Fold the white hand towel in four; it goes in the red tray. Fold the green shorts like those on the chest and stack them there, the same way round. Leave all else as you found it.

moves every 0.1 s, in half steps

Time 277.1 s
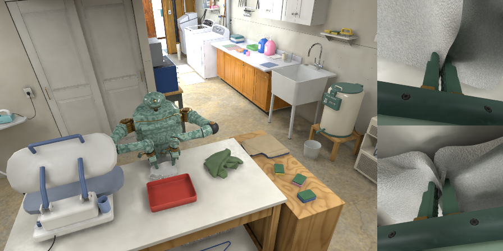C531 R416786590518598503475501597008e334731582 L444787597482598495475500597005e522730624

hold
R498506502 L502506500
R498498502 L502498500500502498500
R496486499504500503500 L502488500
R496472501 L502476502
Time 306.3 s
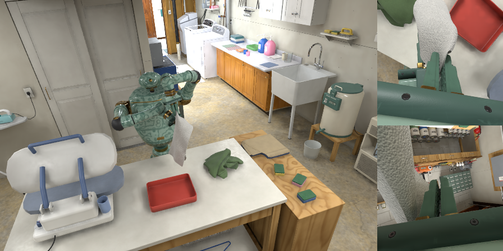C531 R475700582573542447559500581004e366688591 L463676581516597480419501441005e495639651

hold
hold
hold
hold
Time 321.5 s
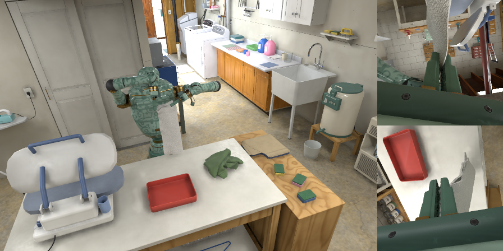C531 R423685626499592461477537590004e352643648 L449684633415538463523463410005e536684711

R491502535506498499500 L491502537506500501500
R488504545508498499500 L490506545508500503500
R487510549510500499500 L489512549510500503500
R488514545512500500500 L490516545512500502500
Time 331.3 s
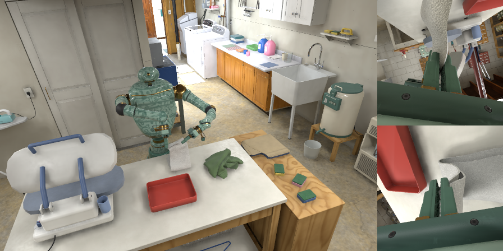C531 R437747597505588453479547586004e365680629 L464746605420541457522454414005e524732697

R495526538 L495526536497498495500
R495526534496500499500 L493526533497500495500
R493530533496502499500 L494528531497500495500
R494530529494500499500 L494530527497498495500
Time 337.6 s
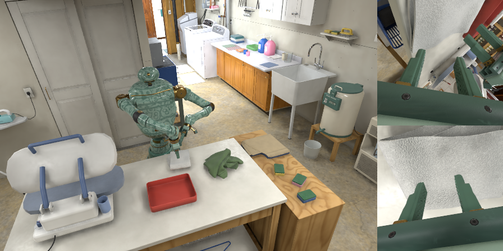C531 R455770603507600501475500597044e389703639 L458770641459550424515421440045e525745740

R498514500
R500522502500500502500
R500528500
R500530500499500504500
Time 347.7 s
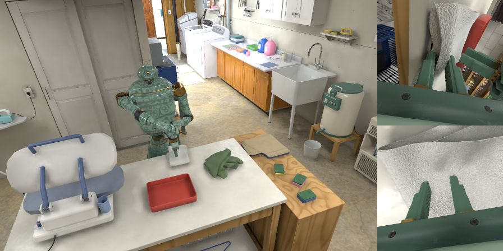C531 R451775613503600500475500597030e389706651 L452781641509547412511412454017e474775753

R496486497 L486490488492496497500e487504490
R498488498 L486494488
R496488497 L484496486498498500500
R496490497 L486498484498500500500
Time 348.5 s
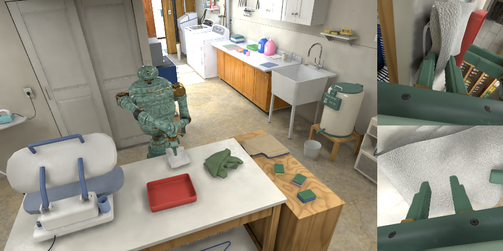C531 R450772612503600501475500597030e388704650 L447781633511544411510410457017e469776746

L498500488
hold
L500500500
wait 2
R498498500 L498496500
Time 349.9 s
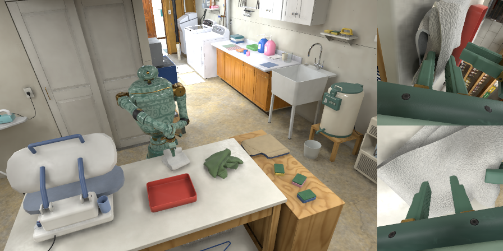C531 R446771608503600502475498597030e387704649 L443778628512544411510410457017e465776739

R490504486506500503500 L494502487
R493502489504500501500 L495504491
R493502493502502500500e534520529 L495504493
Re529516526
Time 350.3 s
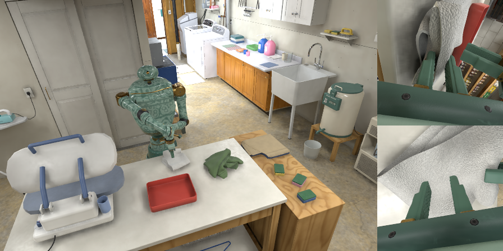C531 R445772606503600506476495597030e393708655 L442779626511544411510410457017e464776738

R498502502502500500500
hold
hold
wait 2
R500500502
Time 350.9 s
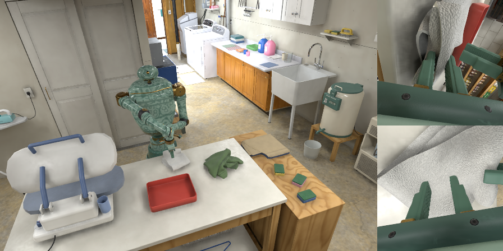C531 R445772606503600506476495597030e395709656 L442779626511544411510410457017e464776737

R500504502
R500508502
R500508502
R500508502
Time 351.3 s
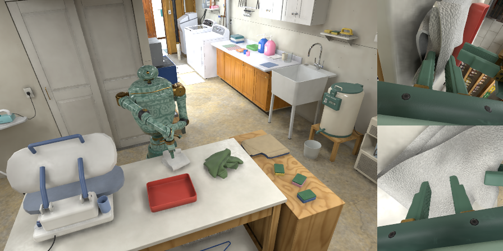C531 R445773606503600506476495597030e395709656 L442779626511544411510410457017e464776737

R500508502
R500506502
hold
hold
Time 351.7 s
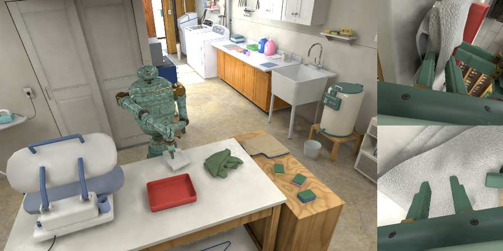C531 R444774607503600506476495597030e395710656 L442779626511544411510410457017e464776737

hold
R504502501496500499490e471498474
R505502505492500499500
R505502507487500494500
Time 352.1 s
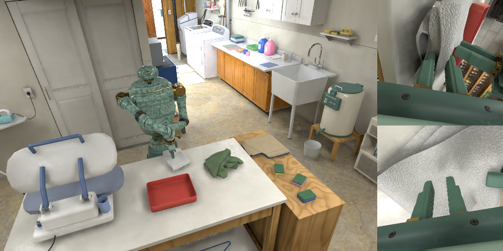C531 R445775607503600502476499597020e389709651 L442779626511544411510410457017e464776737

R506506515487500492500
R508510517489500490500
R508514515491500493500
R503518508495500495500
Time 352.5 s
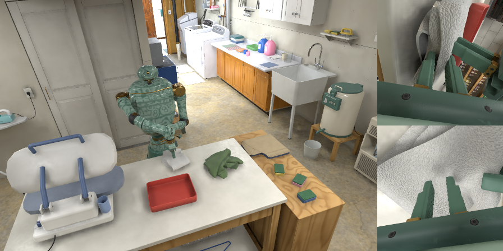C531 R447778610508599494476508597020e379710645 L442779626511544411510410457017e464776737

R501522506499500496500
R499518504
R500512502
hold
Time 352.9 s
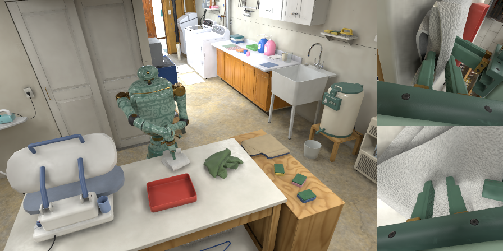C531 R447781610510599494476508597020e377712645 L442779626511544411510410457017e464776737

hold
R500500500
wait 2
R500504502
R502506500
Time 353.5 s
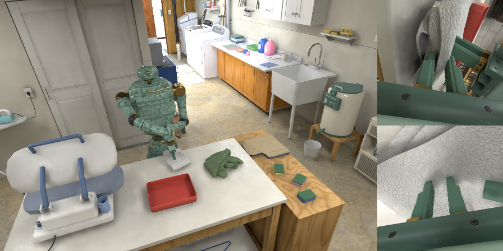C531 R447782610510599494476508597020e378713645 L442779626511544411510410457017e464776737

R502508500
R502508500
R500506500
R500506500
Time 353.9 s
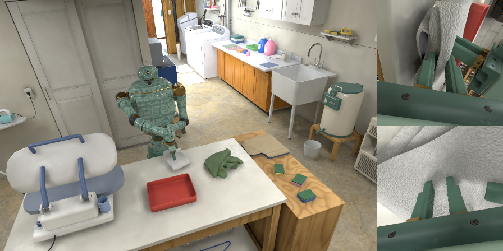C531 R447783610510599494476508597020e378713646 L442779626511544411510410457017e464776737

hold
hold
hold
L500498500500500500517
hold
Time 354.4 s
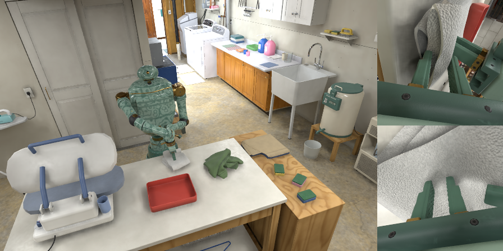C531 R447783610510599494476508597020e378713646 L442779626511544411510410457034e464776737

hold
R500502500
hold
hold
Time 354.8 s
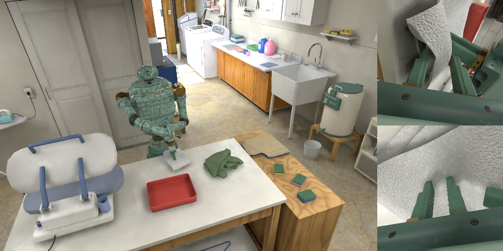C531 R447783610510599494476508597020e378713645 L442779626511544411510410457034e464776737

R500504500
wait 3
L497498506
L496498514
L493498521
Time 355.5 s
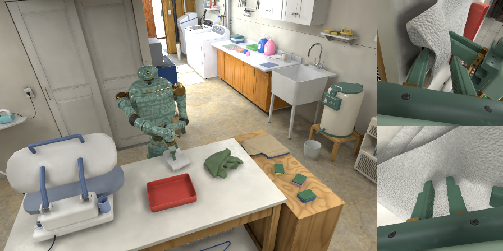C531 R447783610510599494476508597020e378713646 L441779628511544411510410457034e463776738

L490500527
L490500531e496500526
L490498531e498500526
L490498529e496500526
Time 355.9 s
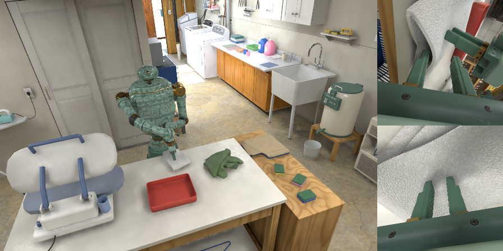C531 R447783610510599494476508597020e378713646 L439779634511544411510410457034e462777744

L488498529e494500525
L488498529e494498525
L490498529e494498525
L493500523e497498522
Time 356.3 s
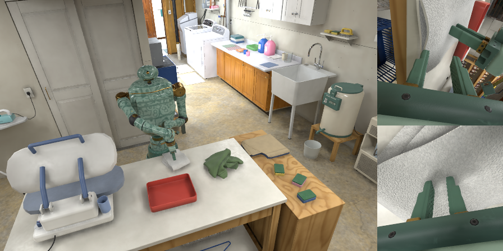C531 R447783610510599494476508597020e378713646 L437778639511544411510410457034e461776750

L493500517e498500516
Le497500508
hold
hold
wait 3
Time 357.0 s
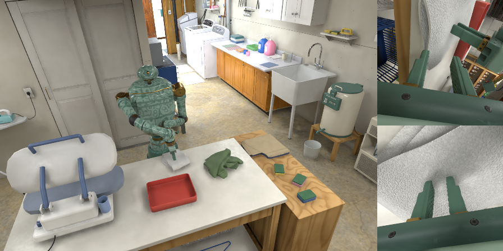C531 R447783610510599494476508597020e378713645 L436778642511544411510410457034e461776752

R500504502498506500500
R499504504498510500500
R499502506500514498500
R499504506500514498500
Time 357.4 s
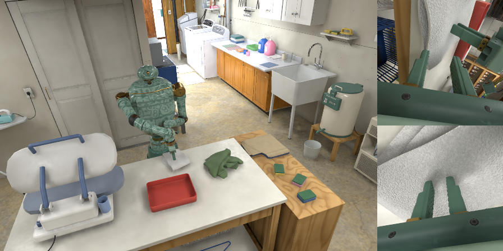C531 R447783611510599493482509598020e377713645 L436778642511544411510410457034e461776752

R499504506500514500500
R499504508500514500500
R499504508500516500500
R497504506502514500500
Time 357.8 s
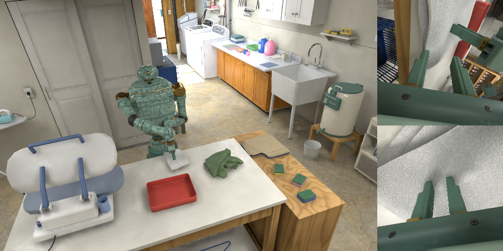C531 R447783612509599492491509599020e377713645 L436778642511544411510410457034e461776752

R499504506502508500500
R499504504
hold
hold
hold
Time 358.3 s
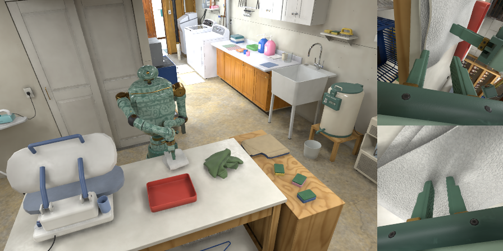C531 R447783612509599492496509600020e377713645 L436778642511544411510410457034e461776752

B499500500
B498500500
B496500500
B494500500
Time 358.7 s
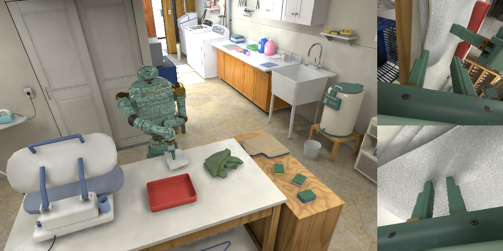C531 R446783613509599492496509600020e376713645 L436778643511544411510410457034e461776752

B493500500
B492500500
B491500500
B491500500
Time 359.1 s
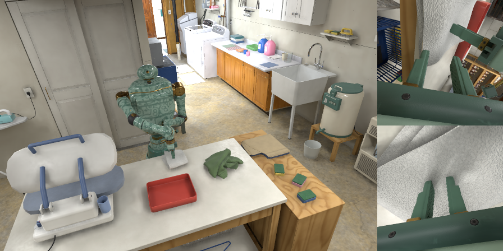C531 R445783617509599492496509600020e376713649 L435778646511544411510410457034e460776756

B490500500
B489500500
B489500500
B490500500
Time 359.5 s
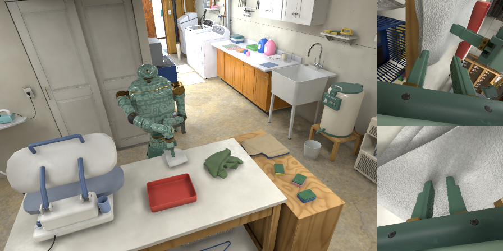C531 R444783621509599492496509600020e375713653 L434778651511544411510410457034e459776760

B491500500
L500500500 B492500500
B492500500
B493500500
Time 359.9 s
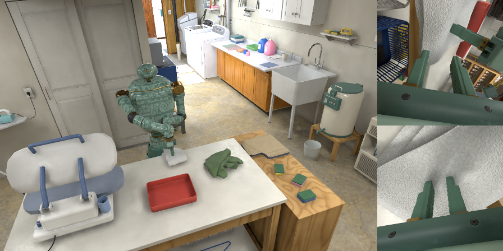C531 R443783624509599492496509600020e374713656 L433778654511544411510410457034e458776764

B495500500
hold
B499500500
hold
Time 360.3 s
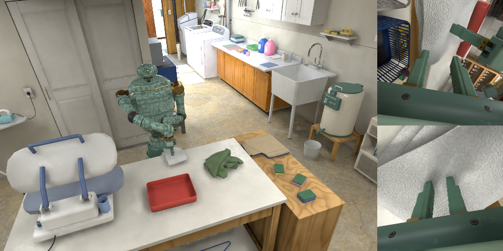C531 R443783625509599492496509600020e373713658 L432778655511544411510410457034e458776765

hold
hold
hold
R500500500
hold
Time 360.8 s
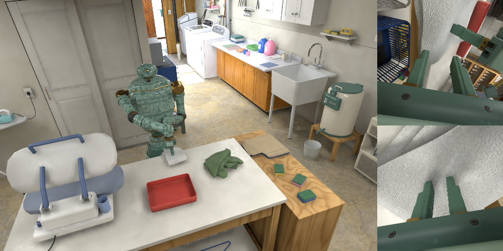C531 R443783625509599492496508600020e373713658 L432778655511544411510410457034e458776765

hold
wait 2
L502508500498498500540
L504518501494498497540e493498517
L506530503490496497534e488496529
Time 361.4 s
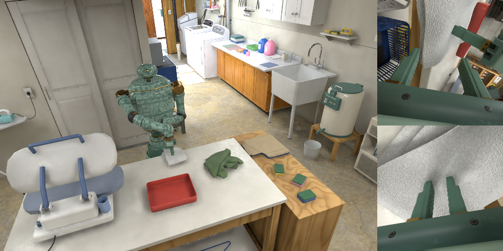C531 R443782625509599492496508600020e373713658 L433780655512543410510410458061e457776766

L508536503488496496500e481494534
L510540503489496494500e477494533
L510542503487496494500e471492530
L510542503487494494500e466492527
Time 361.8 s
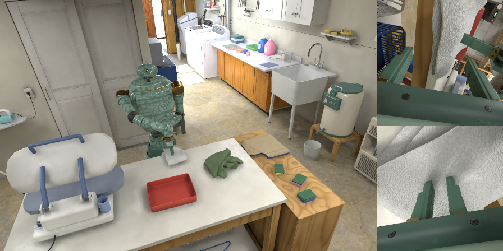C531 R443782625509599492496508600020e373713658 L434788656516535408508406466079e452775773

L508540503488494496500e461492521
L506532503490496497500e465492515
L504524503492498497500e475494508
L502512502e487496504
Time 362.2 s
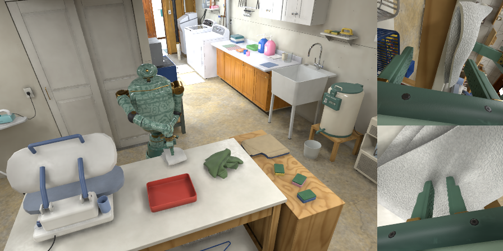C531 R443782625509599492496508600020e373713658 L436796656520526406506404474079e445773776

L502504500e496500501
hold
hold
hold
hold
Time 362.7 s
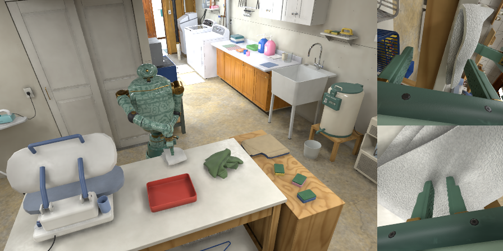C531 R443782625509599492496508600020e373713658 L436797656520526406506403475079e445773777

L503496496500500500480
L505492493
L508490489
L510488485
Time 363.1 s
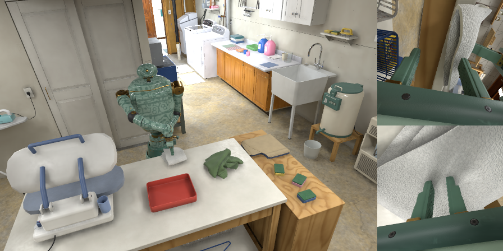C531 R443782625509599492496508600020e373713658 L437795655520526406506403475059e445773775

L510486483
L513486482e498502486
L513488482e498502486
L511488481
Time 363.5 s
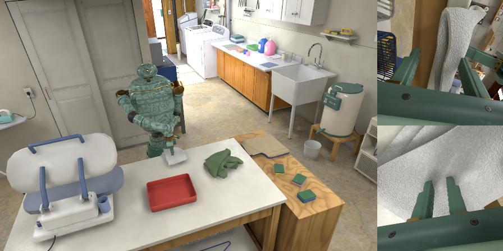C531 R443782625509599492496508600020e373713658 L439793651520526406506403475059e445774772

L511490481
L511488481500500498500
L510486487
L507480493e499500496
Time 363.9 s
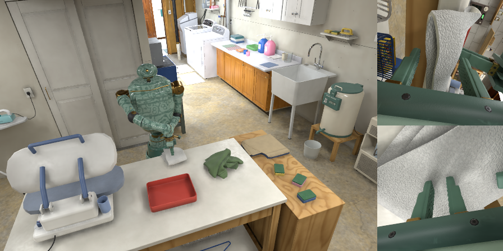C531 R443782625509599492496508600020e373713658 L442790647520526406505403475059e447775769

L504478501e498500502
L504478503e502500502
L505482495
L504486484
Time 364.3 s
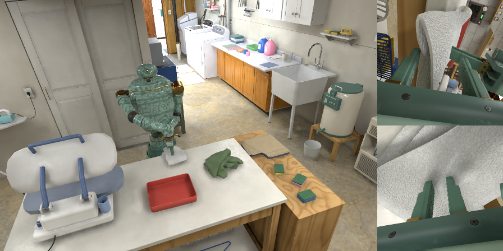C531 R443782625509599492496508600020e373713658 L443786647520526406505403474060e447775769

L505492479
L505496477
L505498480
L504500486
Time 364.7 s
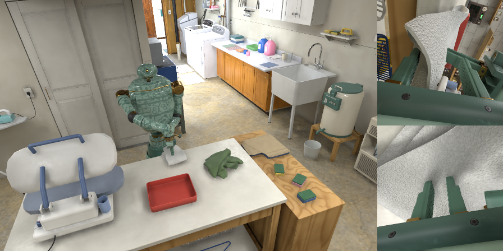C531 R443782625509599492496508600020e373713658 L444785642521526406505403475060e447776764

hold
hold
hold
hold
hold
